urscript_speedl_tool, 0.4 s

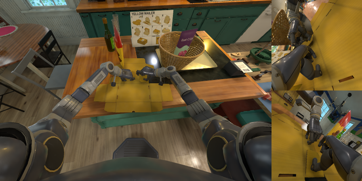R 38 600 511, -50 85 18, -81 -53 26, 29, tips 16 16 107, 16 78 108, 6 43 74, -10 40 66, -22 39 60. L -63 627 502, 0 95 30, -100 3 -7, 14, tips 17 -26 106, 17 -68 108, 6 -43 74, -10 -40 66, -22 -39 59. Base. Head 0 57. Camera 628, 0 84 54, 100 0 0

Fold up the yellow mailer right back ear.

speedl(in_tool([-0.005, 0.007, -0.045, 0.16, -0.05, -0.12]), a=5) # right
rq_move(177) # right
set_thumb([0.000, 0.000, 0.000]) # right
set_index([0.000, 0.000, 0.000]) # right
set_middle([0.000, 0.000, 0.000]) # right
set_ring([0.000, 0.000, 0.000]) # right
set_little([0.000, 0.000, 0.000]) # right
speedl(in_tool([0.000, 0.000, 0.000, 0.00, 0.00, 0.00]), a=5) # left
rq_move(214) # left
set_thumb([0.000, 0.000, 0.000]) # left
set_index([0.000, 0.000, 0.000]) # left
set_middle([0.000, 0.000, 0.000]) # left
set_ring([0.000, 0.000, 0.000]) # left
set_little([0.000, 0.000, 0.000]) # left
set_base([0.000, 0.000, 0.000])
set_head([0.00, 0.00])
